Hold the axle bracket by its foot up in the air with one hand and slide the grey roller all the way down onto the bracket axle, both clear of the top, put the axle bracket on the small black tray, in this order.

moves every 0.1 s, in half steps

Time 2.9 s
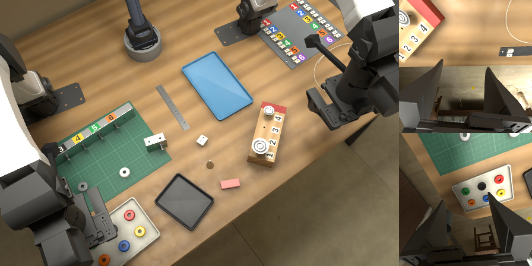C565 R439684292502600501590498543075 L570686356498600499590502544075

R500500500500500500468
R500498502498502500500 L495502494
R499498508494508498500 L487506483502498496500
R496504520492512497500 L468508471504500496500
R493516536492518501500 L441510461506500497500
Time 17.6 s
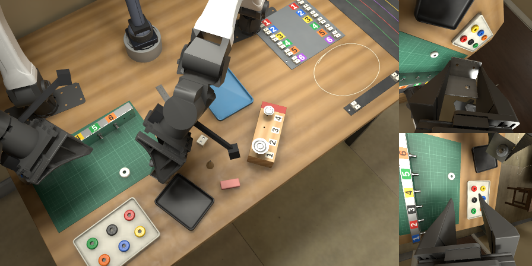C565 R444667321556582491565449443045 L484686312444573462493450414049

L530564476516552429500
L534568477516552427500
L541570485516552425500
L543570496518552427500
L541566509520552431500
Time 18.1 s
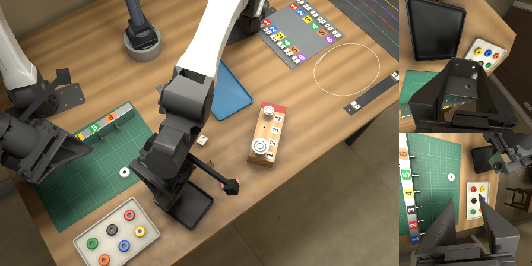C565 R444666321557582491565449443045 L487694302465591477455462419049

L541560519521548438500
L536550523520540450500
L532538525517532459500
hold
L517518517
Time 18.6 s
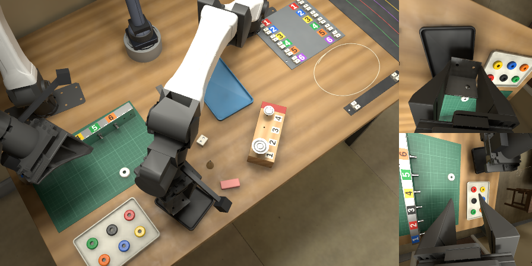C565 R444666321557582491565449443045 L491701303486598489432483429049

hold
L504510504503508490500
L502510502
L502514502
L506534504503500490500
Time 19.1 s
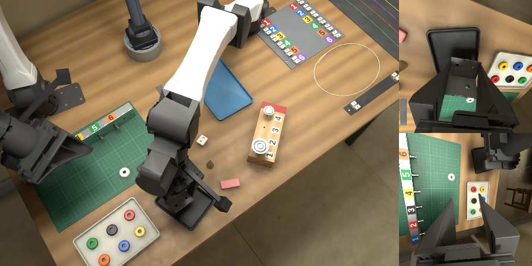C565 R444666321557582491565449443045 L492701304489599491430486430049

L509554507505496486500
L515562511506496480500
L515560511504496474500
L513556507502496476500
L508554503500496478500
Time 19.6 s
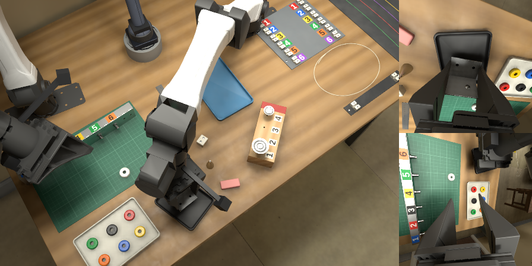C565 R444666321557582491565449443045 L495706306496600494430493429049

L508554501500498482500
L506556499501498484500
L506552497
L504546494
L502544496501498492500
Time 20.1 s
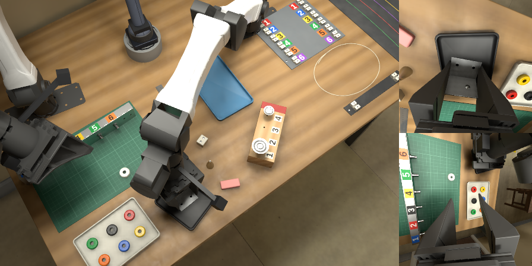C565 R444666321557582491565449443045 L495710307502600494430498429049

hold
L502542496501498492500
hold
L502542496502498494500
L504536498506500501500
L506530502511502507500
L504534504515502511500
L499538506517502513500
L499538506515502513500
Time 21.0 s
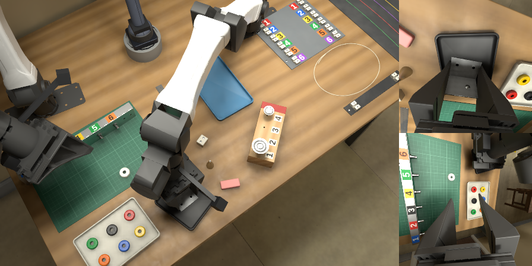C565 R444666321557582491565449443045 L496710307502600496430498429049

hold
hold
L500514502504500502517
L500492500498500500500
L498472496494498501500
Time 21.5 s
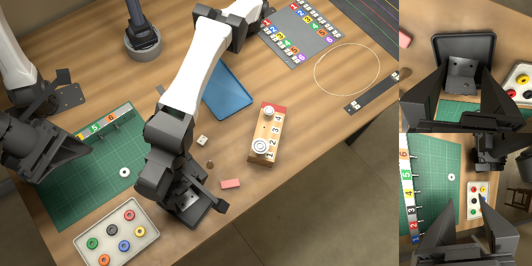C565 R444667321557582491565449443045 L495710307498600497430497429064

L498456496492498501500
L500446502
L503436506494498501500
L508406503488498501500
L512376501484498501500
L525362514
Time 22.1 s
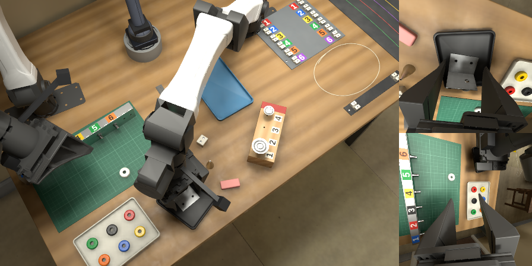C565 R444667321557582491565449443045 L496706307498600496429496429066

L540360531486500499500
L549372556492500501500
L559400581498502502500
L566428596502502502500
L566452598504502502500
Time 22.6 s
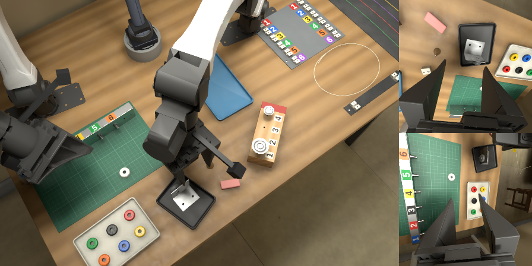C565 R444667321557582491565449443045 L503687318497600493430493429066

L551464581500502504500
L534470555496502504500
L518476528494502505500
hold
L500484496
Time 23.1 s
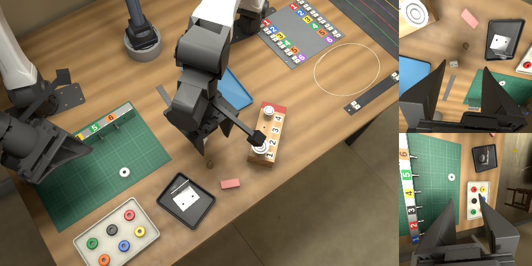C565 R444667321557582491565449443045 L510684330499600497430497429066

hold
hold
hold
L498486496
hold
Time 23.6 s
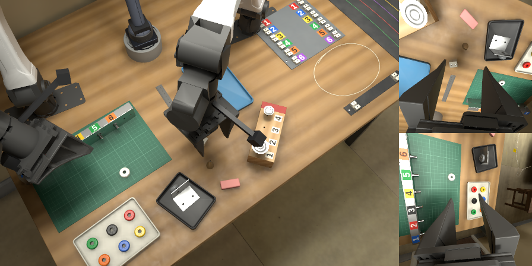C565 R444667321557582491565449443045 L511684330498600497430496429066

hold
hold
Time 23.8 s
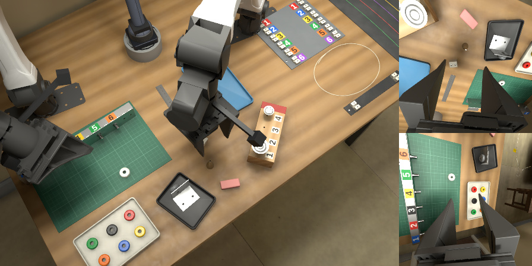C565 R444667321557582491565449443045 L511684330498600497430496429066

hold
hold
hold
hold
hold
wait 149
done
